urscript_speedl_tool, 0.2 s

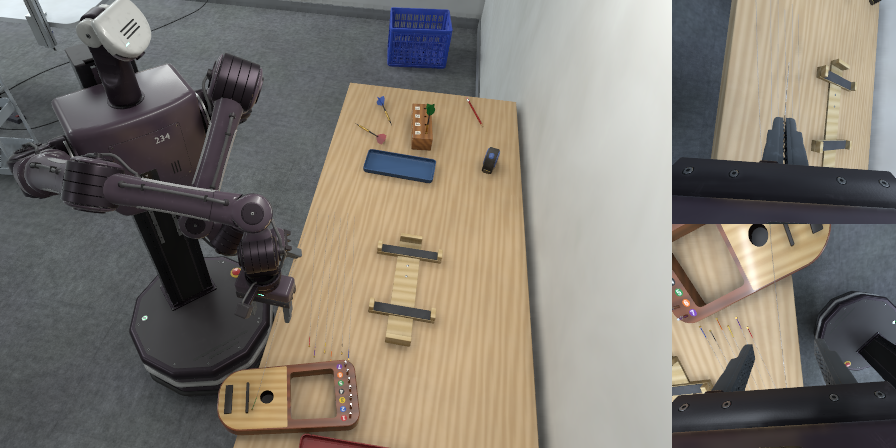R -136 931 565, 0 100 1, -97 0 24, 67. L -94 963 750, 62 72 32, 78 -61 -13, 1. Camera 1879, 0 75 66, 100 -1 0

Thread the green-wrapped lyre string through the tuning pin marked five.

speedl(in_tool([0.071, 0.055, -0.037, 0.06, -0.13, 0.40]), a=5) # right
rq_move(99) # right
speedl(in_tool([0.008, 0.017, -0.010, 0.03, -0.03, 0.05]), a=5) # left
rq_move(246) # left
